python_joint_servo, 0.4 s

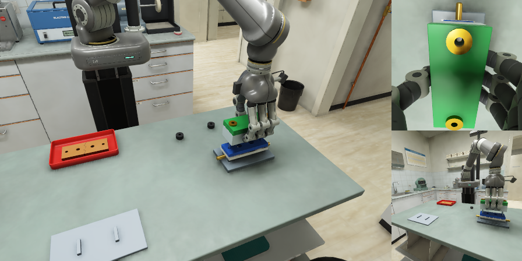R joints -40 49 -13 74 -7 69 4, 628 357 121, 0 1 -100, 100 3 0, 53, tips 0 -39 176, 30 37 178, 0 37 178, -30 37 178. Torso joints 837. Base. Camera 1121 -7 545, -74 30 -60, 36 93 2
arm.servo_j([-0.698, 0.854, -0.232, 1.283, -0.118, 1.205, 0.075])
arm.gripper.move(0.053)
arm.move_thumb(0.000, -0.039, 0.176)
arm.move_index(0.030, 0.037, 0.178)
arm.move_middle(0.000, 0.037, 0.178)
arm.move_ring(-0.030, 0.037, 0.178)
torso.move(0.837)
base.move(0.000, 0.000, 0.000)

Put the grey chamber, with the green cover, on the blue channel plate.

arm.servo_j([-0.694, 0.875, -0.226, 1.294, -0.103, 1.165, 0.085])
arm.gripper.move(0.038)
arm.move_thumb(0.000, -0.027, 0.174)
arm.move_index(0.030, 0.031, 0.177)
arm.move_middle(0.000, 0.031, 0.177)
arm.move_ring(-0.030, 0.031, 0.177)
